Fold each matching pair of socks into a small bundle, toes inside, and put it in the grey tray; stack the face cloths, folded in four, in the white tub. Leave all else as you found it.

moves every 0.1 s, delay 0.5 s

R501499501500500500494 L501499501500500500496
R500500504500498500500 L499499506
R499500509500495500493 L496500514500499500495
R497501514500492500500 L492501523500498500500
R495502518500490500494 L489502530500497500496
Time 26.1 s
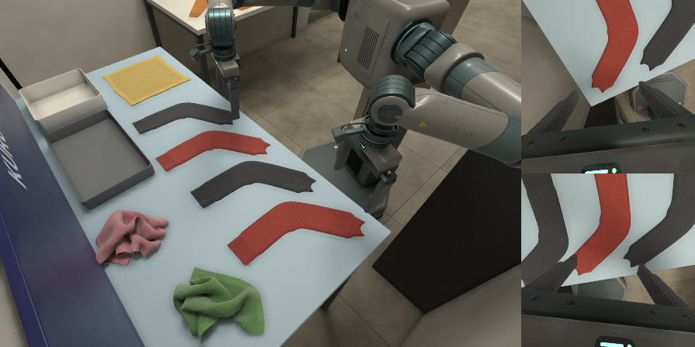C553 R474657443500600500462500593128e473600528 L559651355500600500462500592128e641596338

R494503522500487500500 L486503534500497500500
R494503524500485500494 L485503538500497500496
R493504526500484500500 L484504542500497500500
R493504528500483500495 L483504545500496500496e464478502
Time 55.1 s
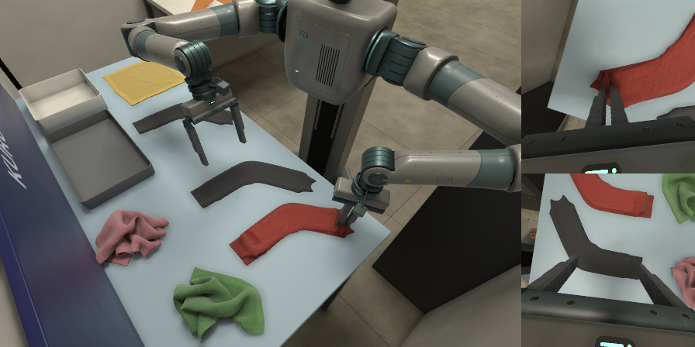C553 R475658392522594475425500434125e407614472 L562692352494600502404494528009e646600339

hold
hold
hold
hold
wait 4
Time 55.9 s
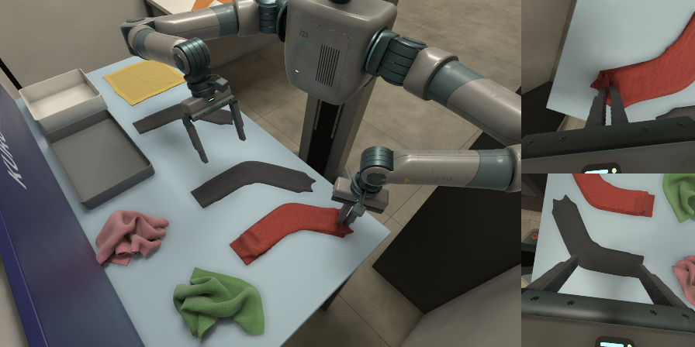C553 R474658393523594474425500434125e406614474 L561692352494600502404494528009e646600339

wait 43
L498494501500498498500
L494487501500495496500
L490481500500493494500
L487478500500492493495
L484476499501491493500e465478490
L481476500501491493500
L479477499501490492500
L476478499501490492500
L473479498500489492500
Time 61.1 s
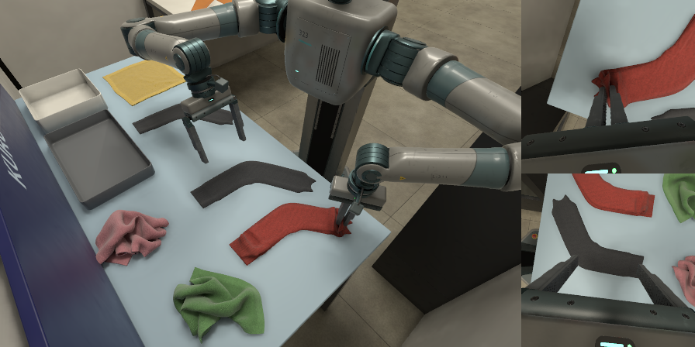C553 R474658393523594474425500434125e406614474 L559688352499600502403499523006e640597336

L470480498500489492500
L468482497500489492500
L466484497501489491500
L464487497501489491500
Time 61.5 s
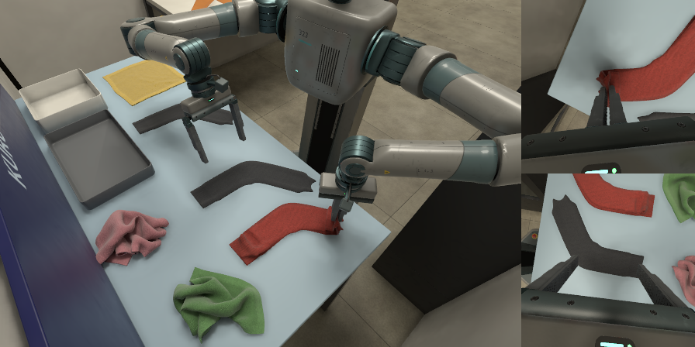C553 R474658393523594474425500434125e406614474 L553681351507600503401507513006e629590334

L463490498501489492500
L462493498500489492500
L462496498500489492500
L463500497500489492500e442499504
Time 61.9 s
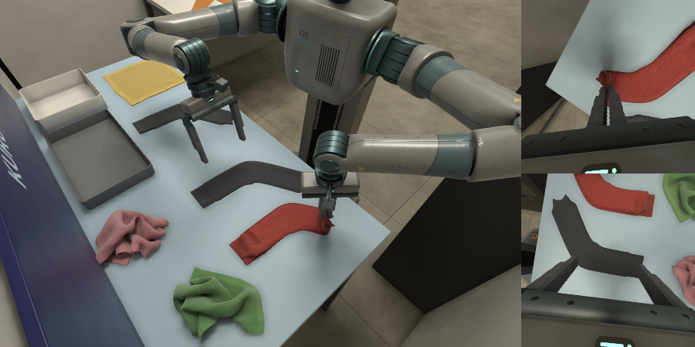C553 R474658393523594474425500434125e406614474 L545676350514599505401514503006e618586332

L464503497500489492500
L465507497500489492500
R501499501 L467509497500489492500
L469512498501489492500
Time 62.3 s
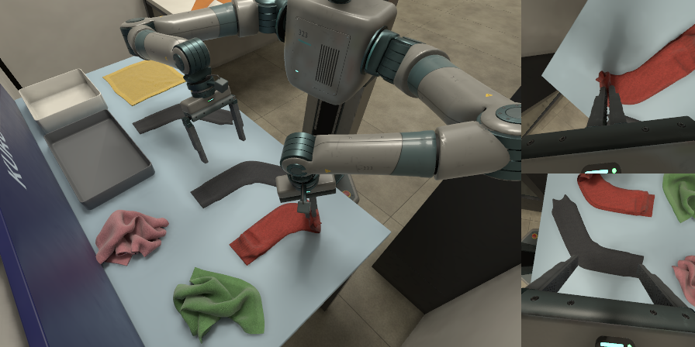C553 R474658393523594474425500434125e406614474 L532673349524597508404525490006e597583331

L472513498501490492500
L475515498501490492500
L477516498500490493500
L481518499500490493500
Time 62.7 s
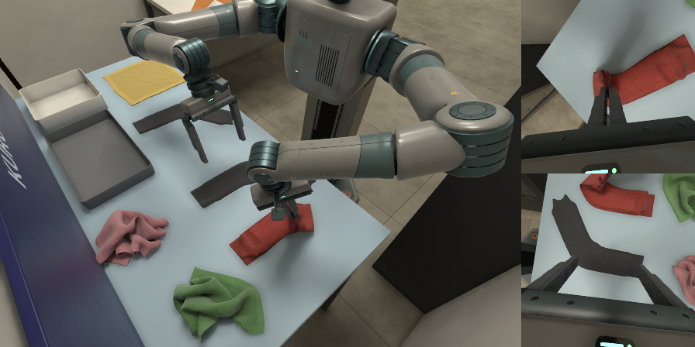C553 R474658393523594474425500434125e406614474 L522674348531594512407532481006e584583332

L483518499500491493500
L487518499500491493500
L489517499500492494500
L493512500500494496500
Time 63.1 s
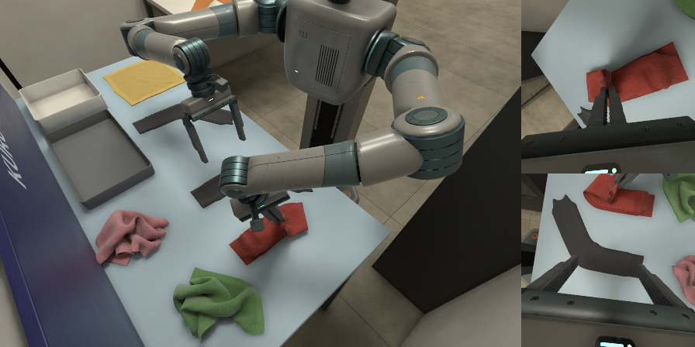C553 R474658393523594474425500434125e407614474 L514679347537591517413541471006e570587334

hold
L499502501
hold
hold
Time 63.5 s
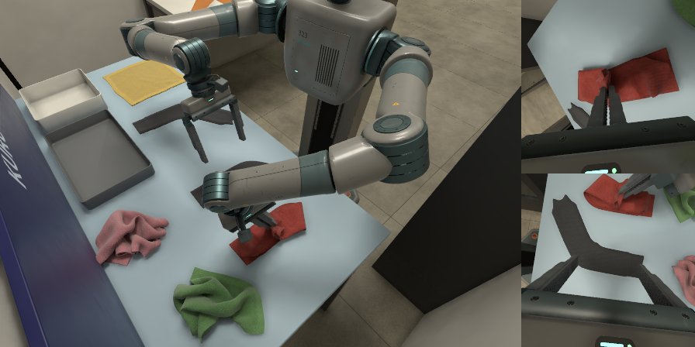C553 R474658393523594474425500434125e406614474 L508685346543588522421548462006e559595337

hold
hold
hold
L501499500
L501499499
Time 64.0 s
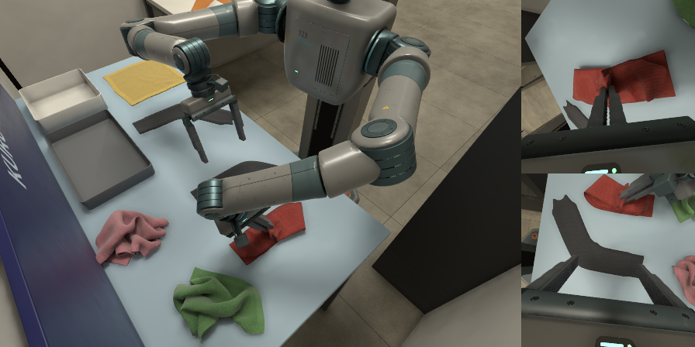C553 R474658393523594474425500434125e406614474 L507687346544587523423550460006e556596338

hold
hold
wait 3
L500500500500500500510
L499500500500500500507
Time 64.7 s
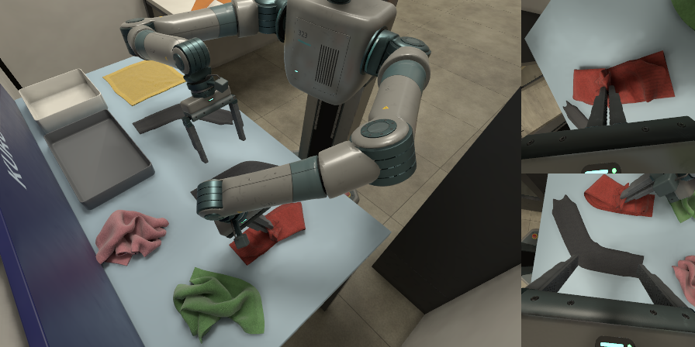C553 R474658393523594474425500434125e406614474 L507687346544587523423550460006e556597338

L498501499
L497501499500500500510
L497499498
L497498498500500500515
L497496498e492498504
L497494499500500500505e492497504
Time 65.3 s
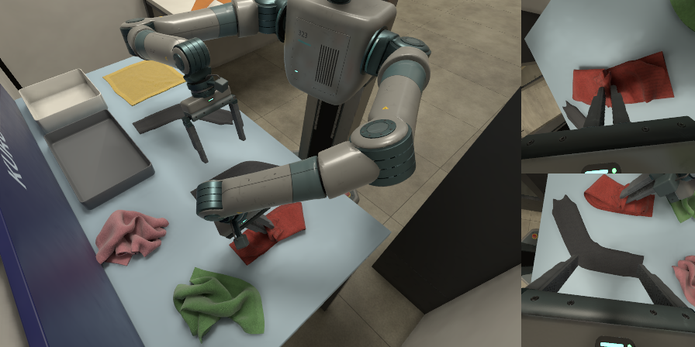C553 R474658393523594474425500434125e406614474 L506687346544587523423550460013e556597338

L496492498499499501500e496495503
L494490496497498503504
L493489493495496506500
L491487492493495509505
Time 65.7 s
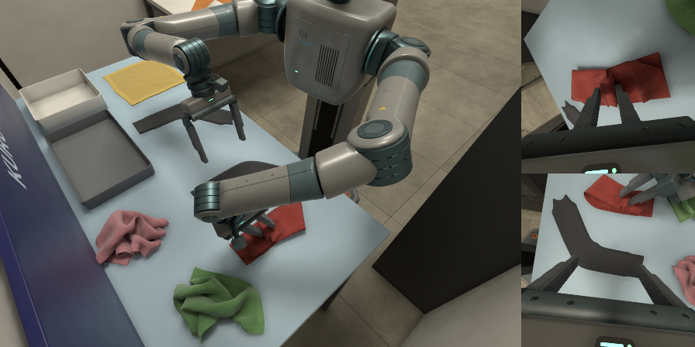C553 R474658393523594474425500434125e406614474 L505687345544587523423550460032e555597338

L490487491492494512500
L488487490491493513504
L488489489491492514500
L488492490492492513500
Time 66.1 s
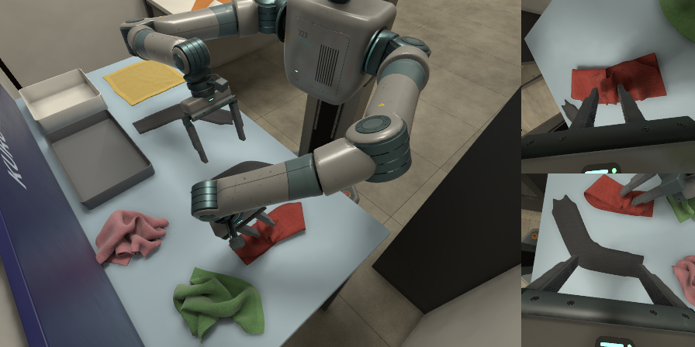C553 R474658393523594474425500434125e406614474 L503685344542588522423547458041e555595339

L488495489492493512500
L488497489493494511503
L488499489494494510500
L487500488494494510500
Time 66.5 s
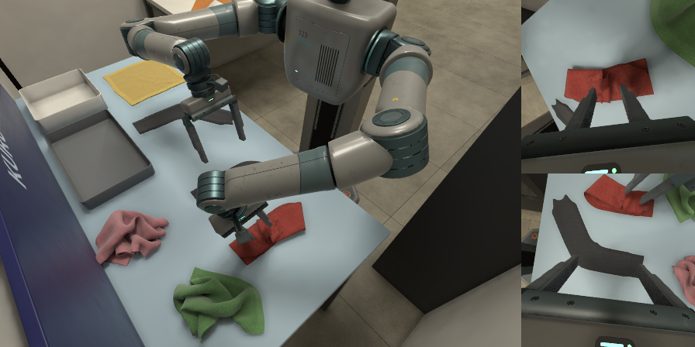C553 R474658393523594474425500434125e406614474 L500681341529594516421533449050e561589337

L488501489494494509500
L489501489495495508500
L490501491495496507500e502498500
L492501493496497506503
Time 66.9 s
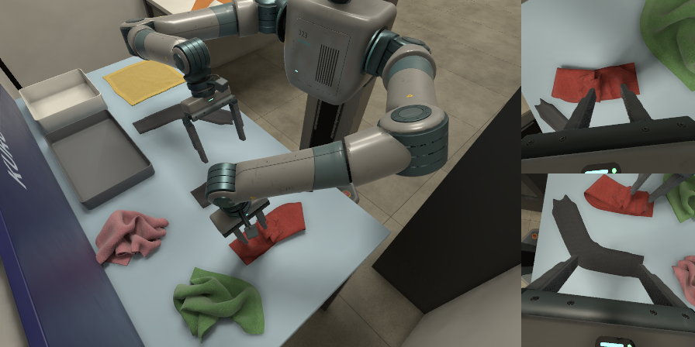C553 R474658393523594474425500434125e406614474 L496680337518598511422521442053e565587336

L495501496
hold
L499499500500499501500
L500499500
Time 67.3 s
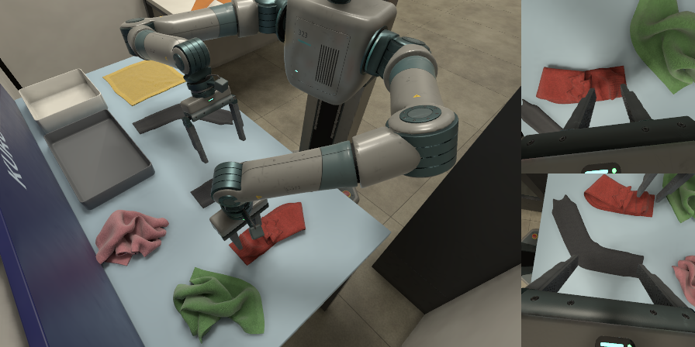C553 R474658393523594474425500434125e406614474 L492681333507600506424509436053e569587335

hold
hold
hold
L501499501
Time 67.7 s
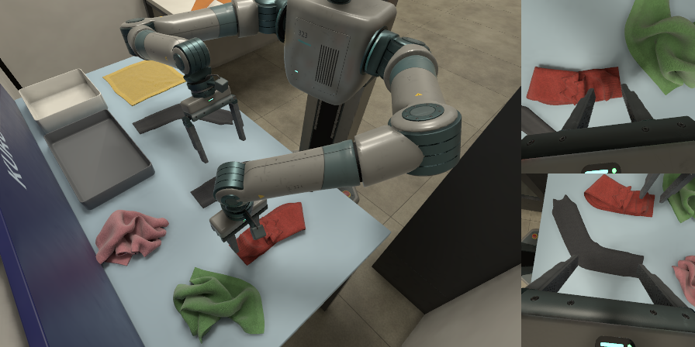C553 R474658393523594474425500434125e406614474 L491681332504600503425505434056e569586335

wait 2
L499503499500500500493
L498507497500500499487
L496512496
L495515495500500499493
L495516495
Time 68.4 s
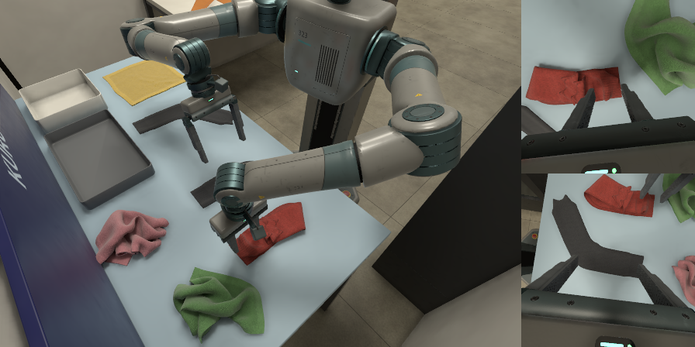C553 R474658393523594474425500434125e406614474 L491681332504600504425505434056e569586335

L496516496
L498516497500500500500
L499515499
L500513500
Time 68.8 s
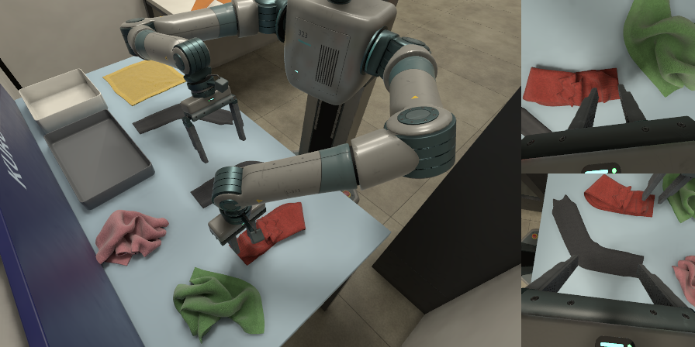C553 R474658393523594474425500434125e406614474 L490684331505600504425506434036e567588335

L500511501
L500507500500500500500
L500503501500500500496
L501502502
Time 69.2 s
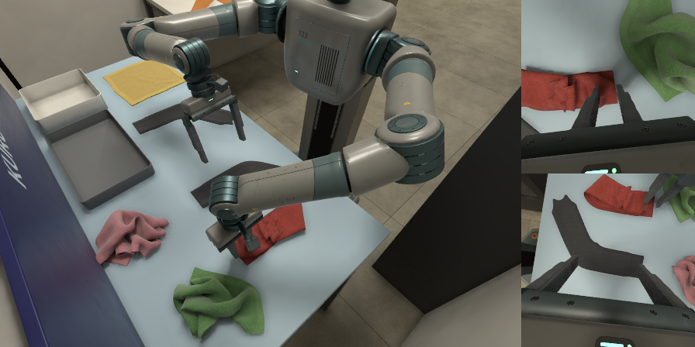C553 R474658393523594474425500434125e406614474 L488690330505600504425507434036e565592335

L502502502500500500495
L503502503
L504502503500500500492
L504502503
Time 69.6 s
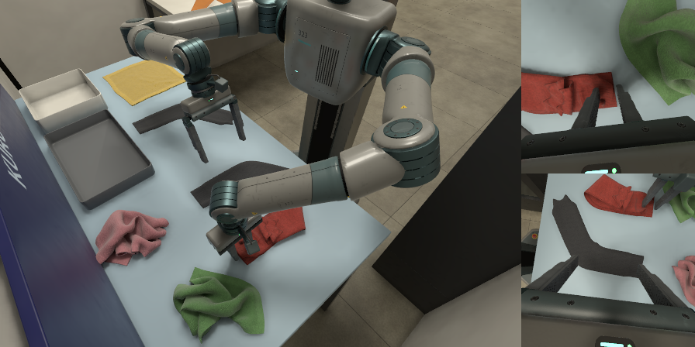C553 R474658393523594474425500434125e406614474 L488692330505600504425507434032e564594335

L504502503500500501497
L504502503
L504502503500500501494
L504502504500500500500
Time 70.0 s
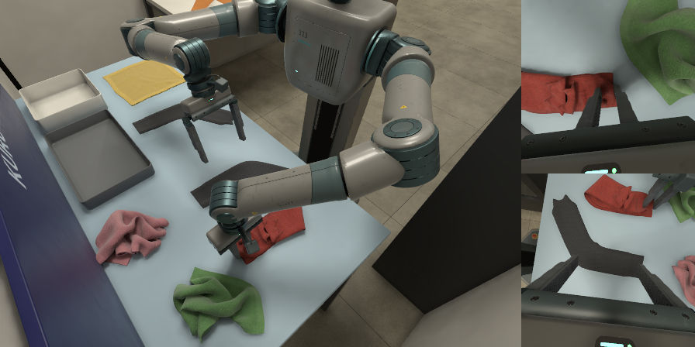C553 R474658393523594474425500434125e406614474 L489692330506600505425507434020e565594335

L504502503500500500497
L505502504
L504502503500500500495
L504502503
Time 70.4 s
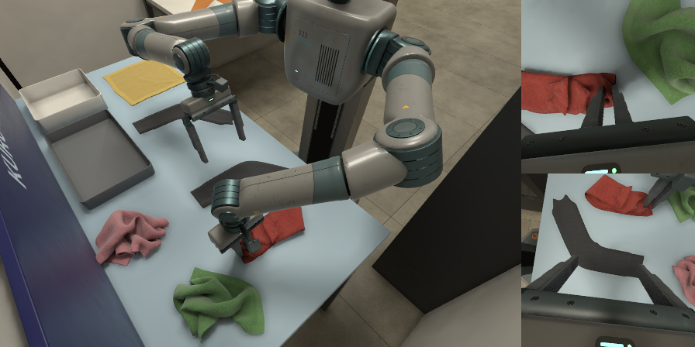C553 R474658393523594474425500434125e406614474 L489692331505600505425507434012e565594335

hold
hold
hold
hold
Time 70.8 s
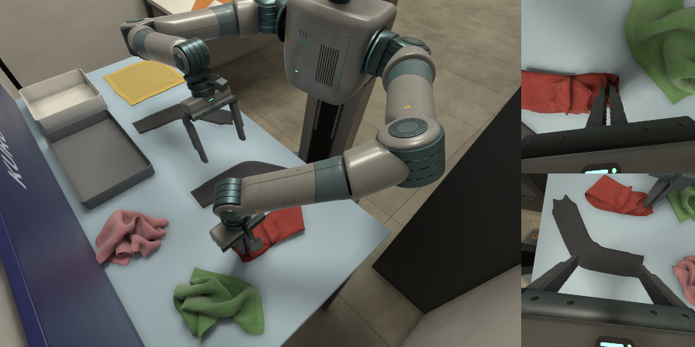C553 R474658393523594474425500434125e406614474 L490692332505600505425507434003e566593334

L502499501500500500510e496499501
L502496501501500499515
L501494501
L501492501501500499508
hold
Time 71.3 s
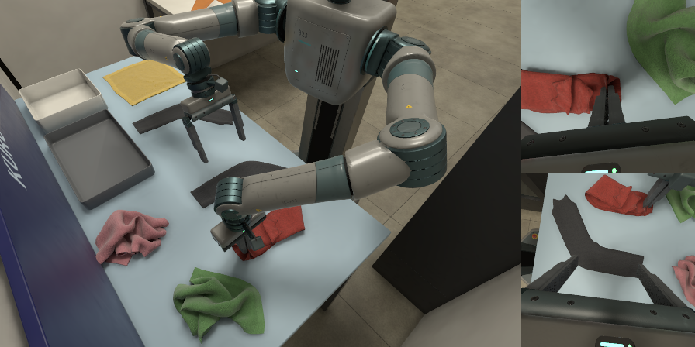C553 R474658393523594474425500434125e406614474 L491692332505600505425507434003e567593334

L500495500500500500508
hold
hold
L501501501
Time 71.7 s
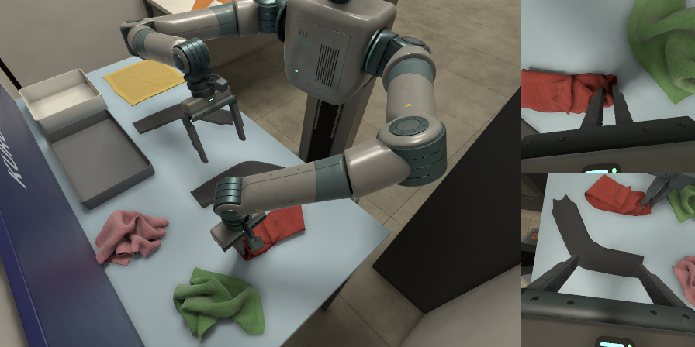C553 R474658393523594474425500434125e406614474 L491691332506600505425508434026e566592335

L501504501
L501507501
L501508501
L501506501
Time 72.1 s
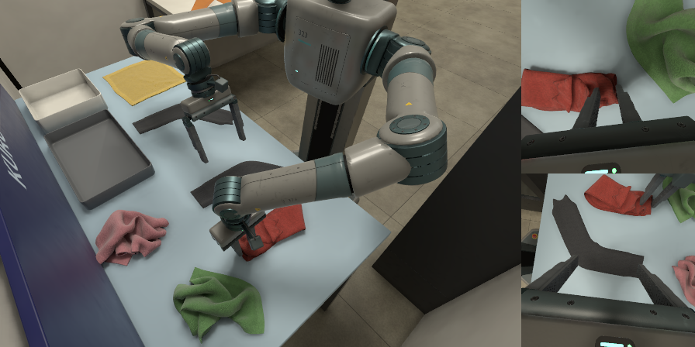C553 R474658393523594474425500434125e406614474 L491690332506600506425508434034e566591335

L501503501500500500496
L502502501500500499500
L502502502501500499495
L503502502
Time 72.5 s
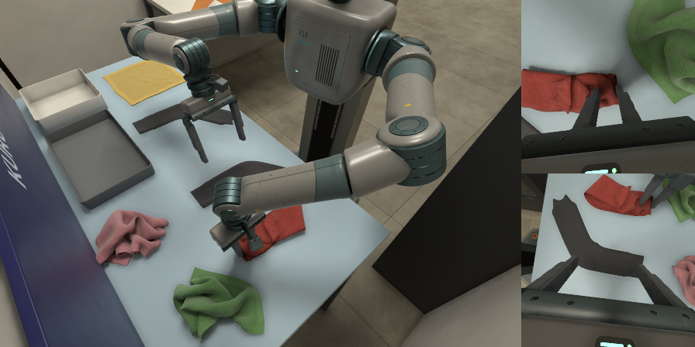C553 R474658393523594474425500434125e406614474 L491691332506600506425508434034e566592335

L503502502501500499494
L503501503
L503502503501500499496
L504502503
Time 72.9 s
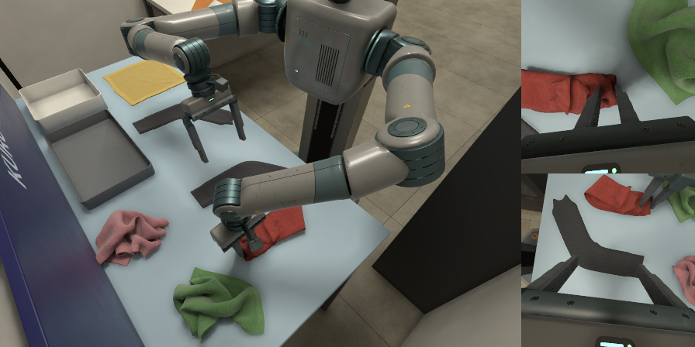C553 R474658393523594474425500434125e406614474 L491692332507600506425509434026e566593335

L504502503501500499496
L504502503
L504502503501500498496
L504502503
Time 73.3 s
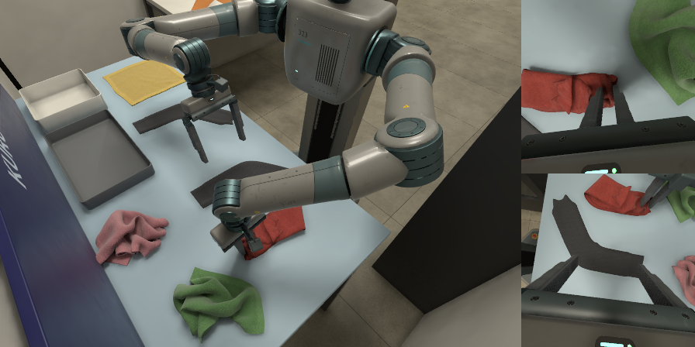C553 R474658393523594474425500434125e406614474 L491692332508599507425510434017e566593335

L503502503501500498495
L503502503501500499495
hold
hold
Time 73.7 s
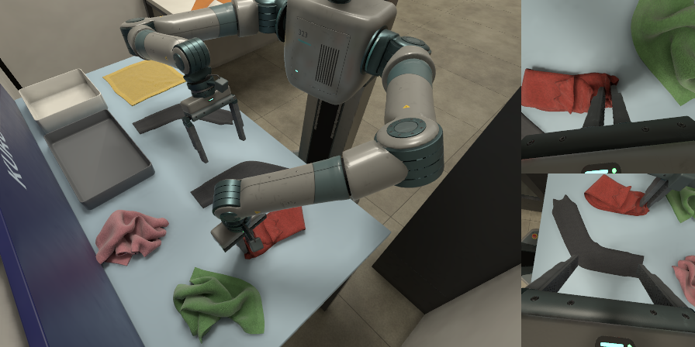C553 R474658393523594474425500434125e406614474 L492692333509599508425512434011e566593335

hold
L502503501500500500490
hold
hold
hold
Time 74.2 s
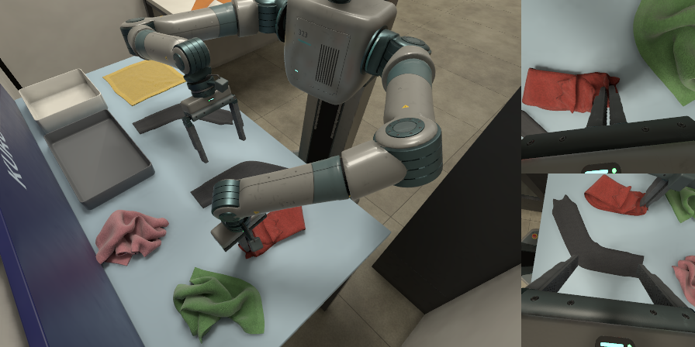C553 R474658393523594474425500434125e406614474 L493691334510599509426514435006e565593335

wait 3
L503496503499500501500
L505489504498500502500
L508484506498501503500
L509480507497501504500e515482499
L510479509497502504500
L511479509496501504500
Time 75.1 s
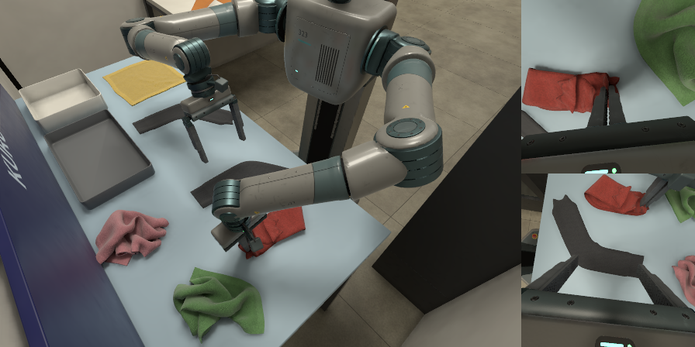C553 R474658393523594474425500434125e406614474 L493691334510599509426513435005e566593335

L514480511497502504500
L515481512497501505500
L518481513497502505500
L519483515496502505500
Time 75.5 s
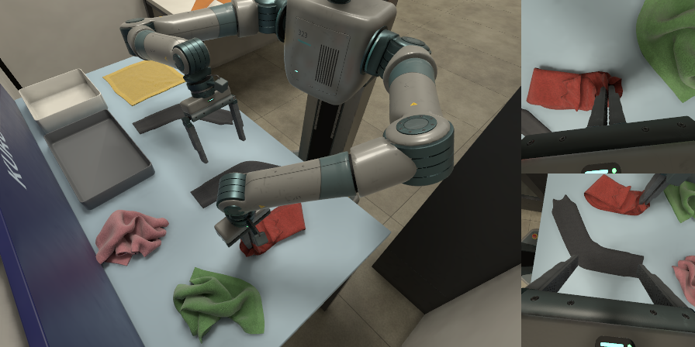C553 R474658393523594474425500434125e406614474 L494688335508599507425510435005e569590334

L520484516496502505500
L521487517496502505500
L522489517496501505500
L522492518496501505500
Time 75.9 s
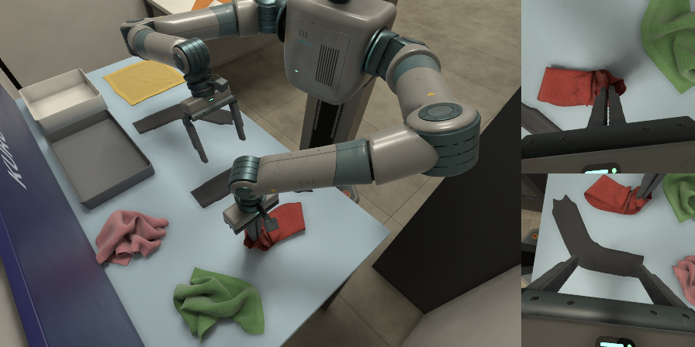C553 R474658393523594474425500434125e406614474 L498682338503600503424504436004e576584334

L522495518496502505500e524492500
L522498517496502505500e523494500
L521501517497502505500e521496500
L521503516497502505500
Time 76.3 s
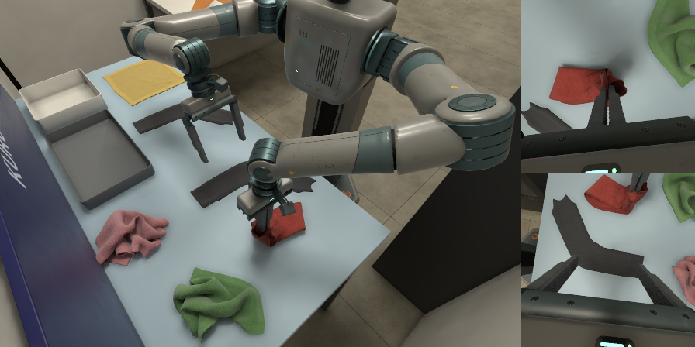C553 R474658393523594474425500434125e406614474 L504677342497600498422497437004e585579333

L519506516497502505500
L518508514496502505500e519513496
L516510513496501505500e518522494
L514512512496501505500e517524493
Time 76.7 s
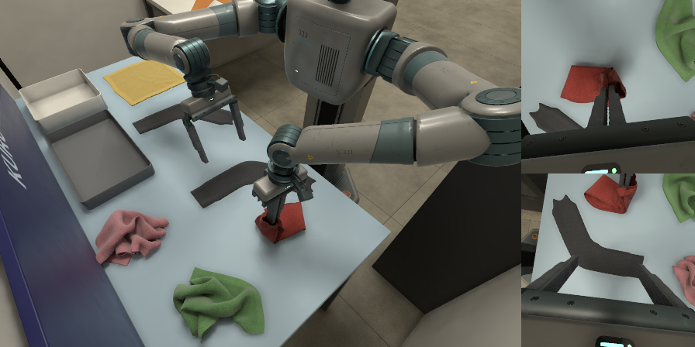C553 R474658393523594474425500434125e406614474 L510676347492599494422490439004e593577333

L512513510496501504500e514525493
L511514508496501504500e512524494
L509514508497502504500e510526495
L507513506497501504500e510524495
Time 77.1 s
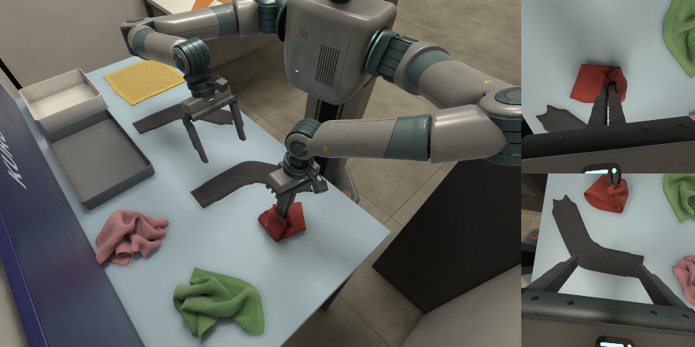C553 R474658393523594474425500434125e406614474 L517678352486598490421482441004e601578333

L505509505498501503500
L503505503
hold
hold
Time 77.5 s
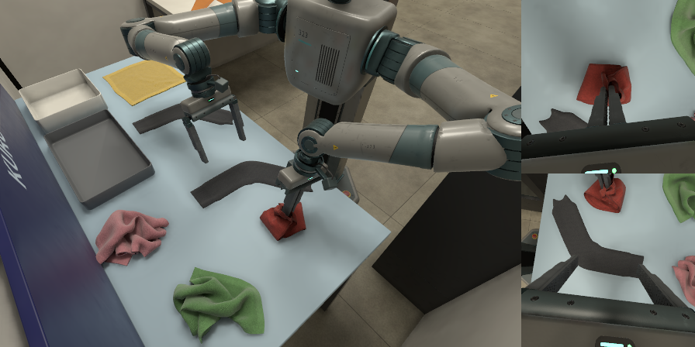C553 R474658393523594474425500434125e406614474 L520681355481597486422477442004e605584331

hold
hold
L502501502499503500500
L505502503499505500500
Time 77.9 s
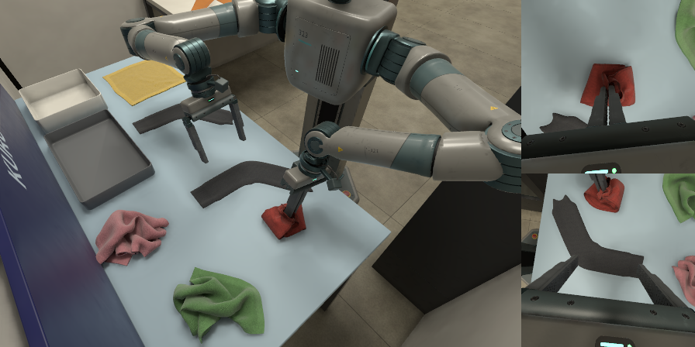C553 R474658393523594474425500434125e406614474 L522685356478596484422473444004e608590330

L508503504500509500500
L510504504500511500500
L511505505500512500500
L511505505500512500500
L510504505500510500500
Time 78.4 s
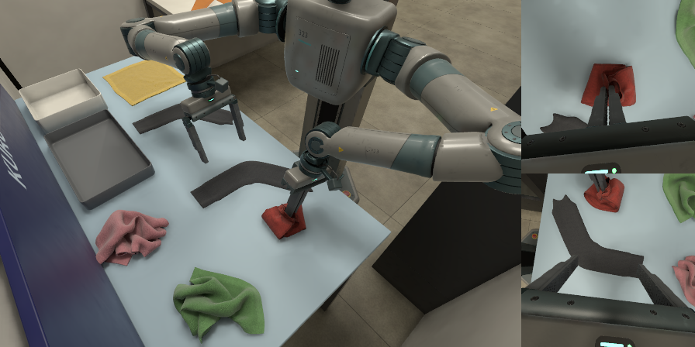C553 R474658393523594474425500434125e406614474 L522685356477596484421473446004e608590330

L507503504500508500500
L505502502
hold
hold
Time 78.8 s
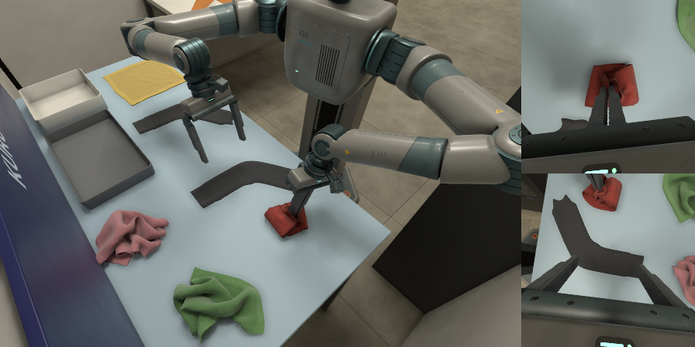C553 R474658393523594474425500434125e406614474 L525687357476596487415472455005e613592330

hold
hold
L501499502500500500510
L502499502500500500513
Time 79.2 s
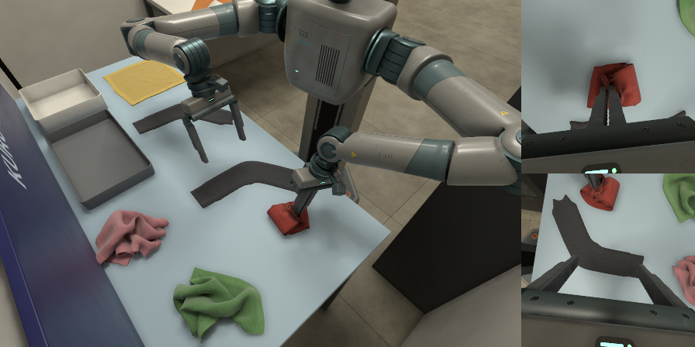C553 R474658393523594474425500434125e406614474 L527688358475596489412472461005e616593330

hold
L502498502500500500509
L502498502
L502497502500501500504
L503492502500502499500
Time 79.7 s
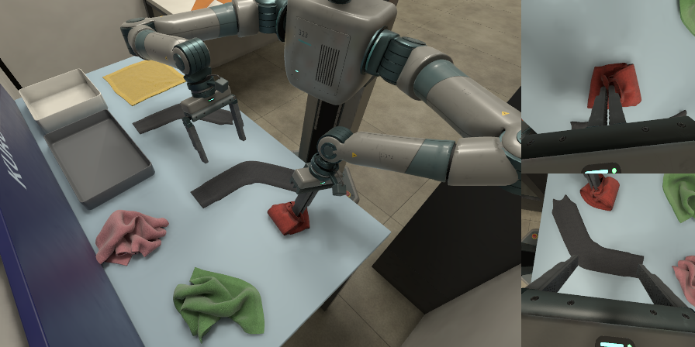C553 R474658393523594474425500434125e406614474 L527688358475596489412472461016e616593330

L505486502500503497505
L506481502500503496500e501483503
L507479503501504496505e500481505
L506478503501504496500e500481505
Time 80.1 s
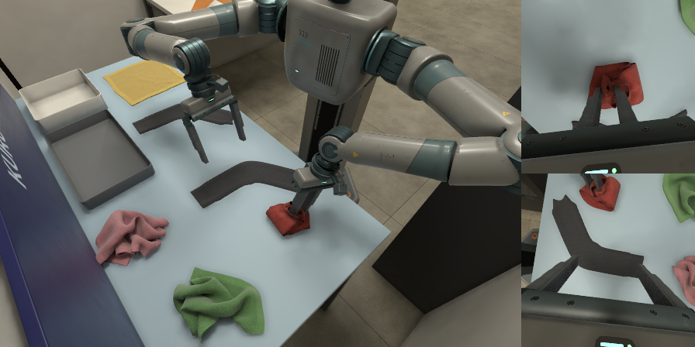C553 R474658393523594474425500434125e406614474 L528687358475596489412472461030e616593330

L507478502501505496500
L508480499501507496500
L511481496501509497500
L514481493501513497500
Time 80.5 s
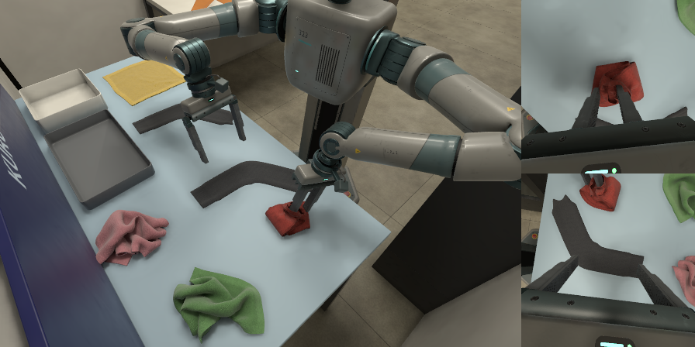C553 R474658393523594474425500434125e406614474 L529684359477597490410475464040e617590331

L517479490502515497500
L520477488502518497500
L522475487502520497500
L524475486502521497500
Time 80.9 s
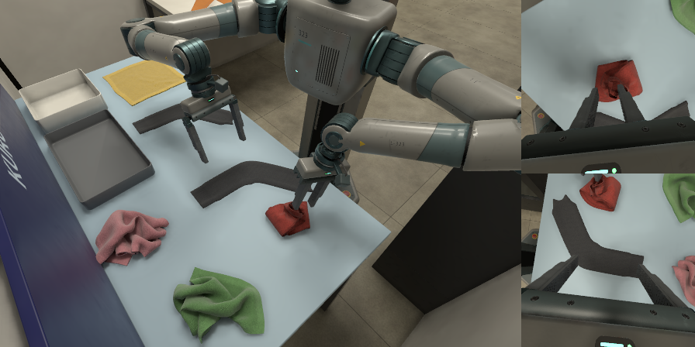C553 R474658393523594474425500434125e406614474 L531677359480598492407479469040e619585333

L525476485502521497500
L526480484502521497500
L526483483501520498500e525503509
L526488483501518498500
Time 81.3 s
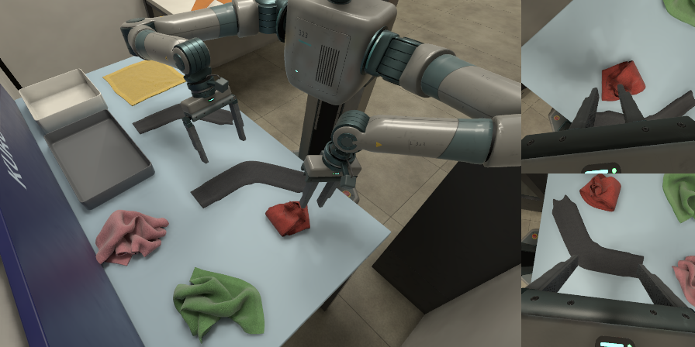C553 R474658393523594474425500434125e406614474 L537670355483598498402482486040e629583335

L527491482501517499500
L528493480501516499500
L530494479501516500500
L531495477501516500500
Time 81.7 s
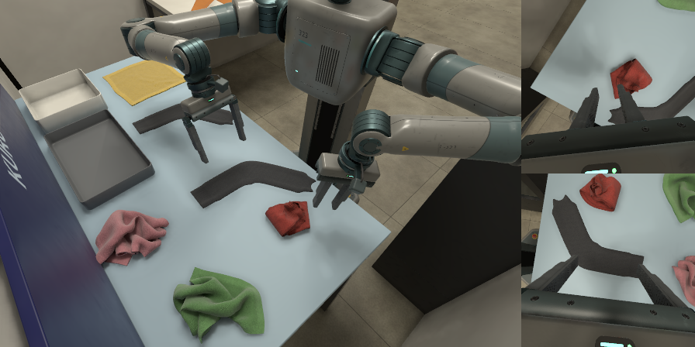C553 R474658393523594474425500434125e406614474 L544664350485599503401485505040e637584338

L532496478502516500500
L530496479502514500500
L528496480502513501500
L524496483501511501500
